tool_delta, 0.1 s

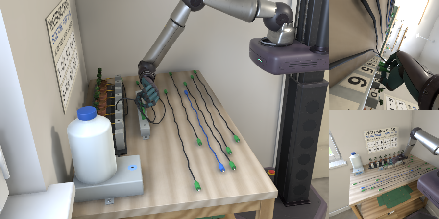R -121 576 1203, -56 35 -75, 79 -6 -61, 1, tips 17 35 106, 18 57 108, 7 45 62, -10 43 56, -22 42 51. Base. Camera 1493, -2 44 90, 100 5 0

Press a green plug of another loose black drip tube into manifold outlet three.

R505499501500501500499t503517490i504484490m500499500r501500500l501499500 B500500500
